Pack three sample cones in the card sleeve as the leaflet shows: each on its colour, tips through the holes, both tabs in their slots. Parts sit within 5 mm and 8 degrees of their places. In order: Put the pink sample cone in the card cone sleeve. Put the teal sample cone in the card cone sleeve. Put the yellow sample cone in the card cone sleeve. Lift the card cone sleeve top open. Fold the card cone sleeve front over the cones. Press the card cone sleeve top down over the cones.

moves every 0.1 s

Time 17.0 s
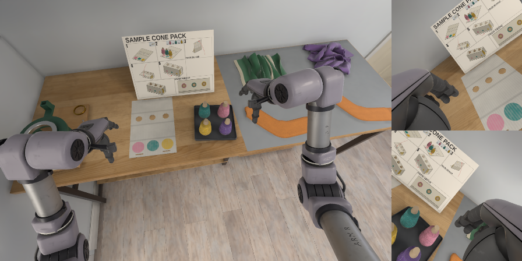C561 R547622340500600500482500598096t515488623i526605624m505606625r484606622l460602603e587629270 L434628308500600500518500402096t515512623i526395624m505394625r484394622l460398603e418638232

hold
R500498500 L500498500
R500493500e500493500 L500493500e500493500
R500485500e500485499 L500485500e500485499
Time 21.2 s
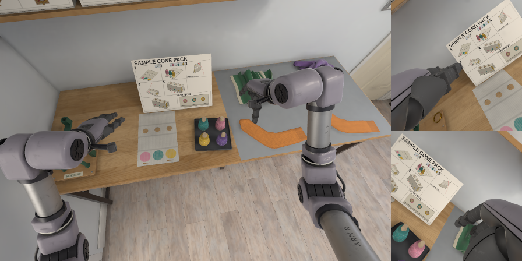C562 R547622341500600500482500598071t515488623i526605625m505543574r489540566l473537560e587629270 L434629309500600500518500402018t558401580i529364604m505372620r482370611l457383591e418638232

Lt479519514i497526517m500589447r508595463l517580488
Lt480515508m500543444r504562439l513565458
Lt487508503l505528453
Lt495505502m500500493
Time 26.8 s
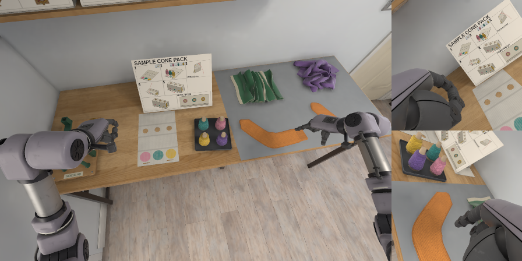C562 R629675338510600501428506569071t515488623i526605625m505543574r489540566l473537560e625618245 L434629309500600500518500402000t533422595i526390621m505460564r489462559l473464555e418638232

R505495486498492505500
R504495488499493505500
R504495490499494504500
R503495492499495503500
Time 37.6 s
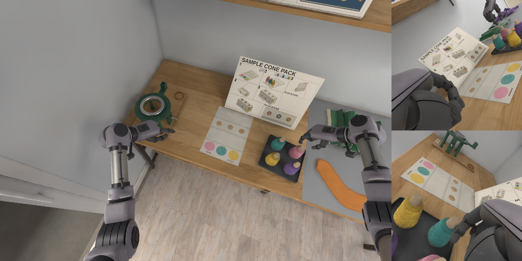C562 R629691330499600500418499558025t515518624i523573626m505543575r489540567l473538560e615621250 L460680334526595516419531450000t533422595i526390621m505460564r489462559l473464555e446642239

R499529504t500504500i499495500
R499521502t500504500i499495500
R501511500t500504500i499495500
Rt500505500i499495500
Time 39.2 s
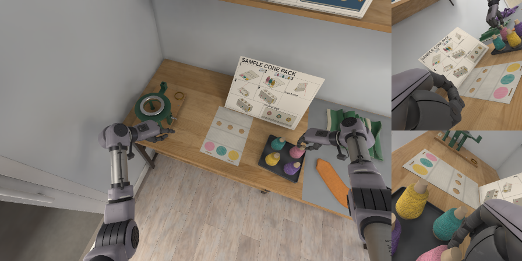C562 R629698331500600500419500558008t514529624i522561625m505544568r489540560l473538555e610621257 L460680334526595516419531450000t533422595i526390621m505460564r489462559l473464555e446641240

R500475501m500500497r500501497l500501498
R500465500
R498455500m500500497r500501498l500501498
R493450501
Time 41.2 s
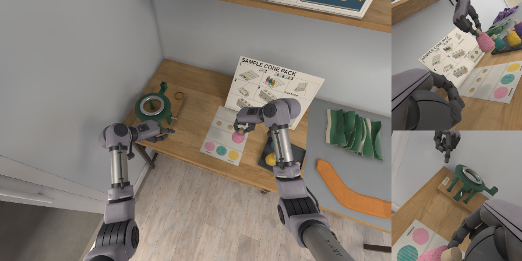C562 R546671341500600500409500541008t514529624i522561625m505545563r488542556l472540551e573642255 L460680334526595516419531450000t533422595i526390621m505460564r489462559l473464555e446642239

R447506505500496500500
R448510505500497500500
R452516505500497500500
R458528505500497500500
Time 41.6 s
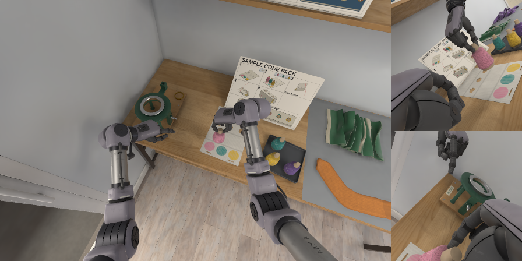C562 R524678343499600499407500537008t514529624i522561625m505545563r488542556l472540551e552641258 L460680334526595516419531450000t533422595i526390621m505460564r489462559l473464555e446642239

R470538504
R484539501501499499500
R493536500
R499527500
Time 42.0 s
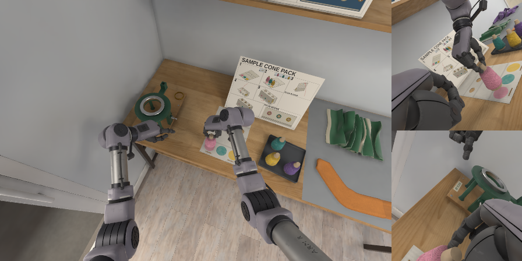C562 R518694344500600499406501535008t514529624i522561625m505545563r488542556l472540551e546640259 L460680334526595516419531450000t533422595i526390621m505460564r489462559l473464555e446642239

R501518500
R501509500
hold
hold
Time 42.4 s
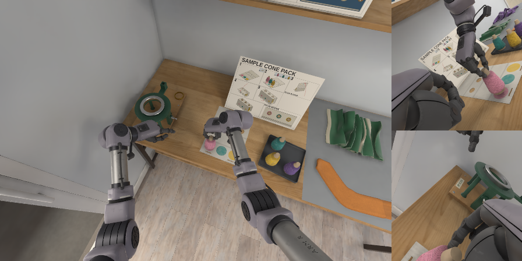C562 R518697344500600500406500535008t514529624i522561625m505545563r488542556l472540551e546640259 L460680334526595516419531450000t533422595i526390621m505460564r489462559l473464555e446642239

R500501500
R500503500
R500504500500500501500
R500505500
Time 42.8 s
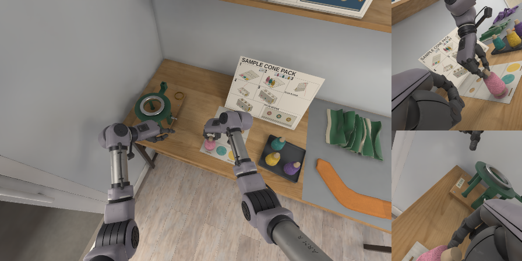C562 R518698344500600500406500535008t514529624i522561625m505545563r488542556l472540551e546640259 L460680334526595516419531450000t533422595i526390621m505460564r489462559l473464555e446642239

R501505500
R500505500
R500505500
R500505500
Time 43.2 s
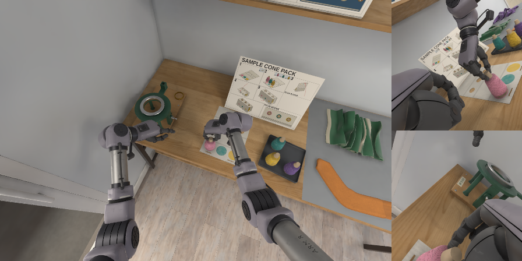C562 R518701344500600500406500535008t514529624i522560625m505545563r488542556l472540551e546640259 L460680334526595516419531450000t533422595i526390621m505460564r489462559l473464555e446642239

R500504500
R500500500
hold
hold
hold
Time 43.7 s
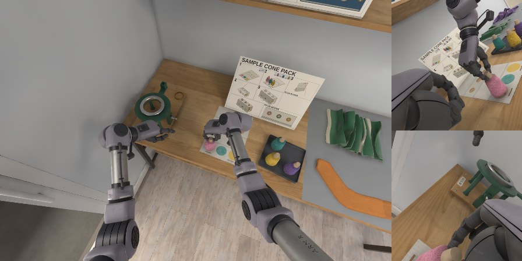C562 R518701344499600500406500535009t514529624i522561625m505545563r488543555l472540551e546640259 L460680334526595516419531450000t533422595i526390621m505460564r489462559l473464555e446642239

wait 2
R501501500t502509498i499492497m500500499r500501500l500501500
Rt501503499i500497499m500500499r500501500
Rt500499500i500501500m500500501r500499500l500499500
R500498500m500500501r500499500l500499500
R500490500t500499500
R501479500t500499500i500501500
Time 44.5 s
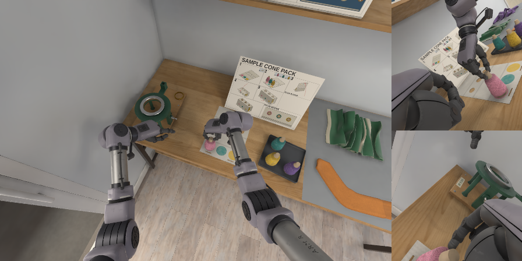C562 R518698344500600500407500535011t514527624i522562625m505545564r488542556l472539551e546640259 L460680334526595516419531450000t533422595i526390621m505460564r489462559l473464555e446641239

R506467500t500497500i500503500r500500501
R515461500500501500500t501494500i501508500m500499505r500499505l500499504
R532471500500503500500t501492500i501510500m500500506r500498506
R545488500499504500500m500500506r500498506l500499505
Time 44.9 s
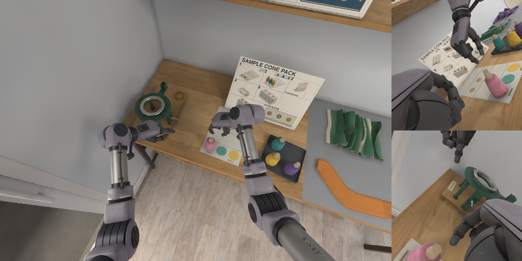C562 R528685344500600501408499538022t515521624i523571625m505544569r489540561l473538554e551642257 L460680334526595516419531450000t533422595i526390621m505460564r489462559l473464555e446642239

R552497499499504500500t500497500m500500505r500499505l500499505
R554500500499504500500m500499504r500500504
R554501500500505500500
R554500500500505500500m500500502l500500501
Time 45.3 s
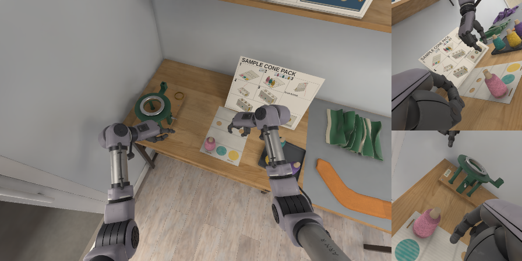C562 R551685344500600500410500544024t515519624i523573625m505543573r489540565l473537559e569642256 L460680334526595516419531450000t533422595i526390621m505460564r489462559l473464555e446642239

R554500499500504500500r500500501
R553500500500504500500
R552501500500504500500
R553501500500504500500
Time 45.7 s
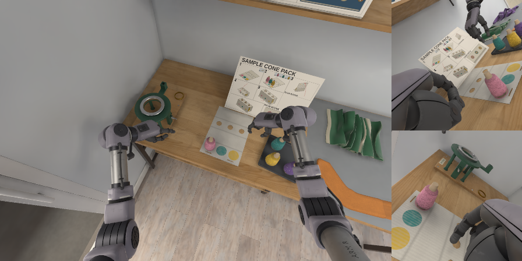C562 R573685343500600500413500549024t515519624i523573625m505544574r489540566l473537559e586639254 L460680334526595516419531450000t533422595i526390621m505460564r489462559l473464555e446642239

R553499500500505500500
R554500500500505500500
R552501500500504500500
R551503500500504500500
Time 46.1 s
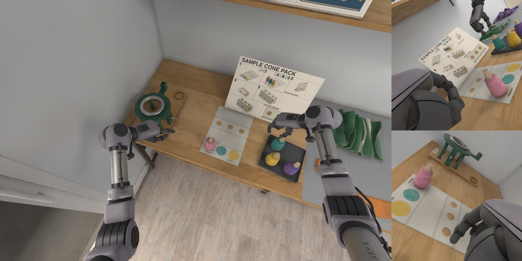C562 R596685343500600500417500555024t515519624i523573625m505544574r489540566l473537559e600632254 L460680334526595516419531450000t533422595i526390621m505460564r489462559l473464555e446642239

R544507500500504500500
R533513499500503500500
R517515500
R506515500
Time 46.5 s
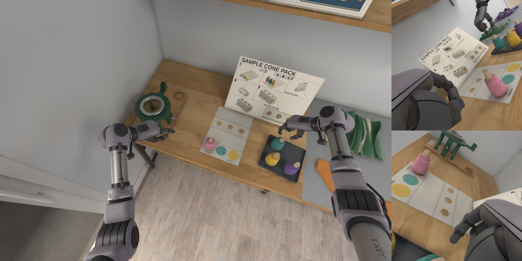C562 R608690343499600500419499558024t515519624i523573625m505544574r489540566l473537559e604627257 L460680334526595516419531450000t533422595i526390621m505460564r489462559l473464555e446642239

R501509500
hold
hold
R500500500
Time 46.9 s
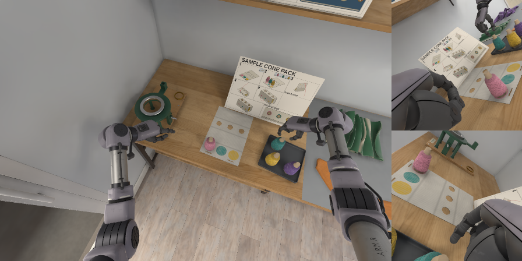C562 R608692343499600500419500558024t515519624i523573625m505544574r489540566l473537559e603627258 L460680334526595516419531450000t533422595i526390621m505460564r489462559l473464555e446642239

R500502500t500502500i500499500
R499511500500501499500t500505500i500496500
R499519500
R499520500t500504500i500496500
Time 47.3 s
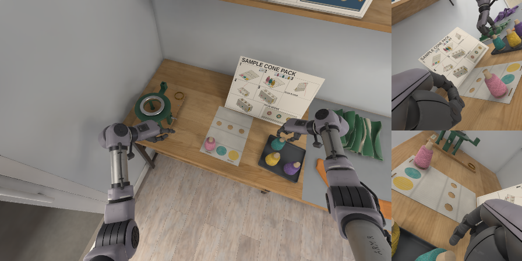C562 R608697343500600500419500559018t515523624i522570625m505544574r489540566l473537559e601627259 L460680334526595516419531450000t533422595i526390621m505460564r489462559l473464555e446642239

R500514501t500504500i500496500
R500508501i500496500
Rt500504500i500496500
Rt500504500i500496500
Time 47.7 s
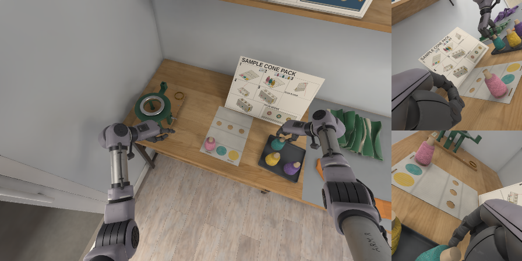C562 R608700343500600500419500559012t515527624i522565625m505544574r489540566l473537559e599627262 L460680334526595516419531450000t533422595i526390621m505460564r489462559l473464555e446642239

Rt500504500i500496500
Rt500504500i500496500
Rt500501500i500499500
Rt501505498i500495498m500500499r500500499l500500499
Rt501510497i499491497m500500497r500500497l500500498
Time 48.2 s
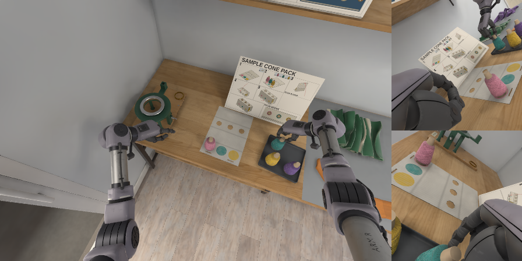C562 R608700343500600500419500559009t515529624i522562625m505544574r489540566l473537559e599627262 L460680334526595516419531450000t533422595i526390621m505460564r489462559l473464555e446641239

Rt501511497i499490497l500500497
Ri499490497m500500497r500500497
Rt502511498i499490497m500500497r500500497l500500498
R500497500t502511497m500500497r500500497l500500498
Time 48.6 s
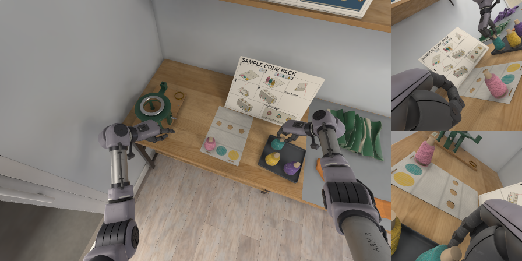C562 R608700343500600500419500559007t514530624i522562625m505544570r489540561l473537556e599627262 L460680334526595516419531450000t533422595i526390621m505460564r489462559l473464555e446641239

R500492500m500500497r500500497l500500498
R500484500
R498477500i499489496m500500497r500501497l500501498
R490471499
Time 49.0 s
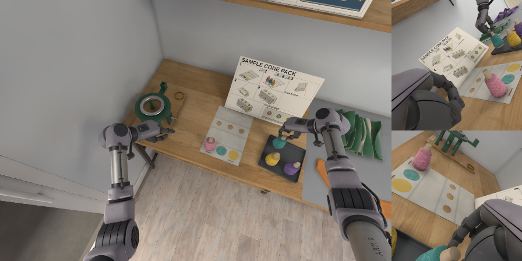C562 R607692343501600500419500559006t514531624i522561625m505544566r488541558l473538553e602628258 L460680334526595516419531450000t533422595i526390621m505460564r489462559l473464555e446641239

R478471498i499489496m500500497r500501498l500501498
R463481497
R454494496m500501498r500501499l500501499
R450500495
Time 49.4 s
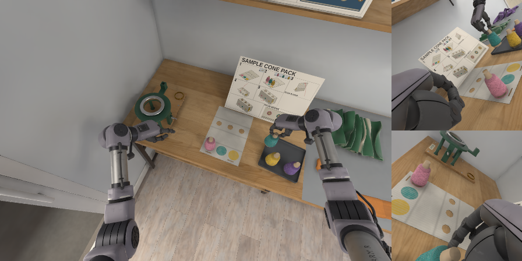C562 R591686342501600500419501559007t514531624i522561625m505544563r488542556l472539552e601633251 L460680334526595516419531450000t533422595i526390621m505460564r489462559l473464555e446641240

R448501496
R449501496
R449501496
R449502496
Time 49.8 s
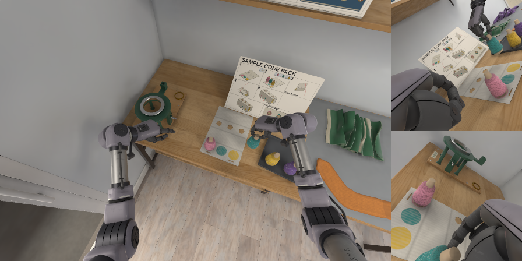C562 R569686340501600500419501559007t514531624i522561625m505545563r488542556l472539551e588642248 L460680334526595516419531450000t533422595i526390621m505460564r489462559l473464555e446641240

R449502496
R450501496
R450501496
R450504496
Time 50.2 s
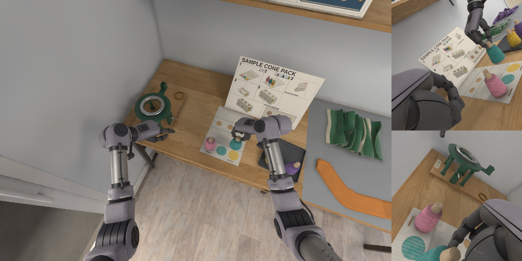C562 R547687338500600500419500559007t514531624i522561625m505545563r488542556l472539551e570647247 L460680334526595516419531450000t533422595i526390621m505460564r489462559l473464555e446641240

R452508497t503511498r500501499l500501499
R465518497
R481524498
R493523499
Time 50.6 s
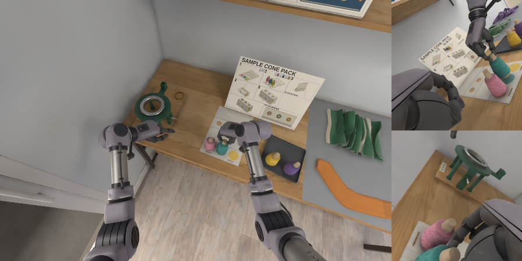C562 R534695337500600499419501559007t515531624i522561625m505545563r488543555l472540550e556648246 L460680334526595516419531450000t533422595i526390621m505460564r489462559l473464555e446641239

R498517500
R500509500
hold
hold
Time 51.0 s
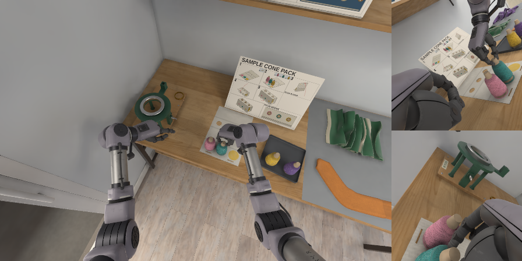C562 R534698337500600500419500559007t515531624i522561625m505545563r488543555l472540550e556648245 L460680334526595516419531450000t533422595i526390621m505460564r489462559l473464555e446641239

hold
R500501500500500499500
R501502500500500498500
R500502500499500498500
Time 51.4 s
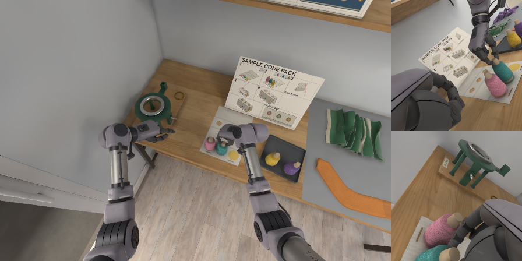C562 R534699337502600500419502559007t515531624i522561625m505545563r488543555l472540550e555648245 L460680334526595516419531450000t533422595i526390621m505460564r489462559l473464555e446642239

R500503500
R500503500
R501504500
R500504500
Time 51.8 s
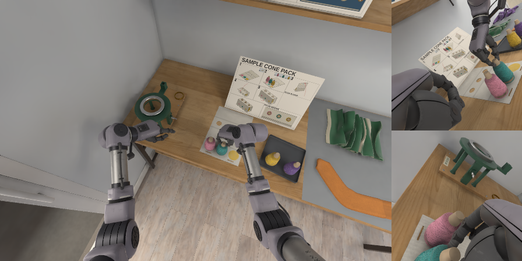C562 R534700338503600499419503559007t515531624i522561625m505545563r488543555l472540550e555648246 L460680334526595516419531450000t533422595i526390621m505460564r489462559l473464555e446642239

R500499500
R500499499
hold
hold
hold
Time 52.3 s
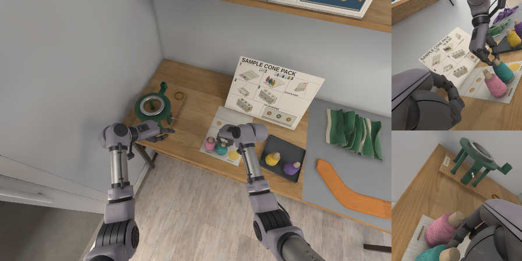C562 R534700337503600499419503559007t515530625i522561625m505545563r488543555l472540550e555648246 L460680334526595516419531450000t533422595i526390621m505460564r489462559l473464555e446642239

hold
R500501500t502508498i499493498
Rt501502500i500498500
Rt500499500i500501500
R500498500
R500490500t500499500i500501500
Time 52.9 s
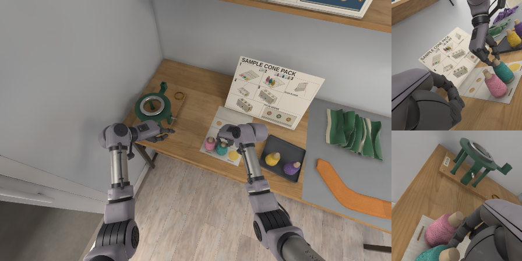C562 R534699337503600499419503559010t515529625i522563625m505545563r488543555l472540550e555648246 L460680334526595516419531450000t533422595i526390621m505460564r489462559l473464555e446642239

R501480500
R507468499t500496500i500504500m500500501r500499501l500500501
R515463497500502500500t500493500i501508500m500499505r500499505l500499504
R529474493500504500500t500491499i501510500m500498507r500499505l501497505
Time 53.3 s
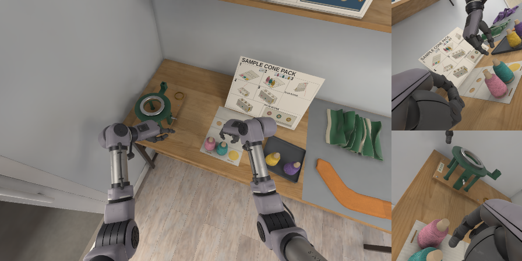C562 R539686336503600500420502560017t515524625i522568625m505544566r488542558l472539553e558649245 L460680334526595516419531450000t533422595i526390621m505460564r489462559l473464555e446642239

R542488490500505501500m500499507r500499505l501498506
R550497488500505501500t500497500m500500506r500499505
R550500489500505501500r500499505l500500503
R550501488500506501500l500500502
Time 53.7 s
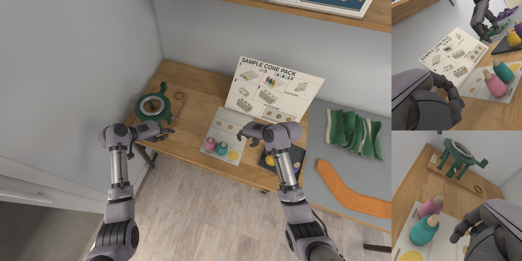C562 R559684331502600500425502566024t515519625i523574625m505543573r489540565l473538558e578649239 L460680334526595516419531450000t533422595i526390621m505460564r489462559l473464555e446641239

R549500488500506501500m500500501
R549500488500506501500r500500501
R550500489500506500500
R549502489500506500500
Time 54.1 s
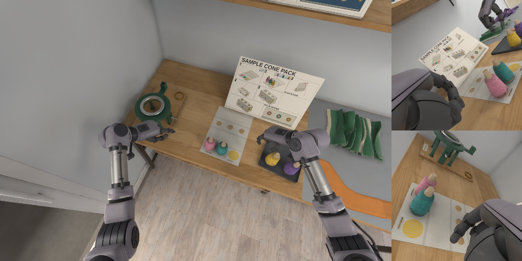C562 R581684326501600499432501573024t515519625i523574625m505543574r489540566l473538559e601642231 L460680334526595516419531450000t533422595i526390621m505460564r489462559l473464555e446641240

R548504489501505501500
R540508490501504501500
R530513493500504501500
R515516496
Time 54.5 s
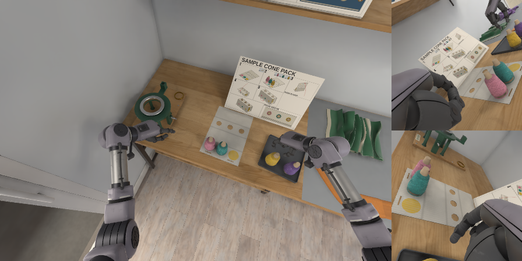C562 R596689322500600500436500577024t515519625i523574625m505543574r489540566l473538559e616632225 L460680334526595516419531450000t533422595i526390621m505460564r489462559l473464555e446641240

R505514498
R501509500
hold
hold
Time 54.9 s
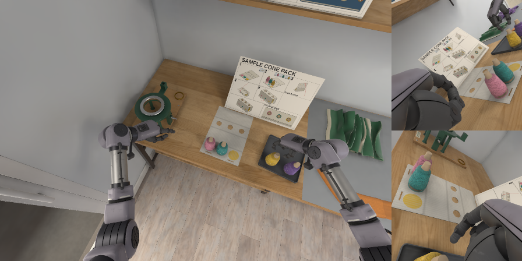C562 R597692322500600500436500577024t515519625i523574625m505543574r489540566l473538559e615633225 L460680334526595516419531450000t533422595i526390621m505460564r489462559l473464555e446641239

hold
R499511499500500499500t501503500i500499500
R499520499t500506500i499496500
R499521499
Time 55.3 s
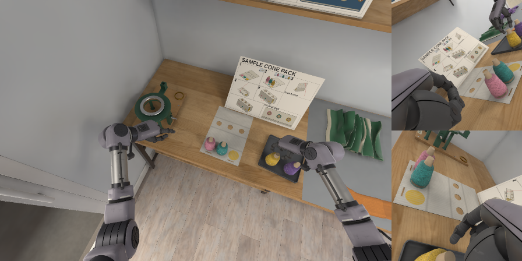C562 R596697322500600500436500577019t515523625i523571625m505543574r489540566l473538559e612635225 L460680334526595516419531450000t533422595i526390621m505460564r489462559l473464555e446642239

R500515500t500505500i500496500
Rt500505500i499496500
R500502500t500505500i499496500
Rt500505500i500496500
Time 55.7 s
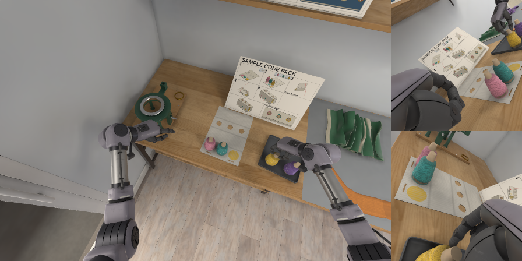C562 R597700322501600500436500577011t515529625i522566625m505543574r489540566l473538559e610637225 L460680334526595516419531450000t533422595i526390621m505460564r489462559l473464555e446642239

Rt500505500i499495500
Rt500505500i499495500
Rt500502499i500499499
Rt501507498i500495498m500500499r500500499l500500499
Rt502511497i500491497m500500497r500500497l500500497
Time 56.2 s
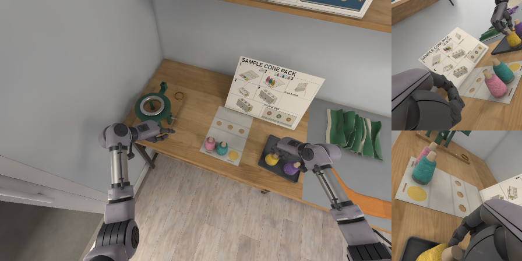C562 R597700322501600500436500577007t515531625i522564625m505543574r489540566l473538559e610637225 L460680334526595516419531450000t533422595i526390621m505460564r489462559l473464555e446642239

Rt502511497i499489497
Rt502511497i499489497m500500497r500500497l500500498
R500499500i499489497m500500497r500500497l500500498
R500496501m500500497l500500498
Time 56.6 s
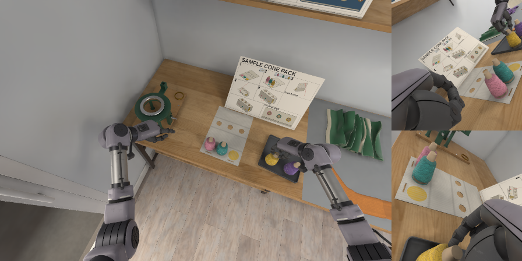C562 R596700322501600500436500577006t514532624i522564625m505543570r489540562l473538556e610637225 L460680334526595516419531450000t533422595i526390621m505460564r489462559l473464555e446642239

R500492501m500500497r500500497l500500498
R500483500
R498475500500501500500m500500497r500501497l500501498
R486471503500503500500
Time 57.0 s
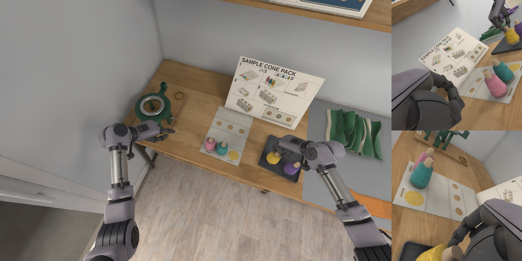C562 R596693322501600500437500577006t514532624i522563625m505543567r488541559l473538554e614634224 L460680334526595516419531450000t533422595i526390621m505460564r489462559l473464555e446641240

R472472505500505500500m500500497r500501498l500501498
R457483507500507501500
R449495509500508501500
R445501510500508500500m500501499r500501499l500501499
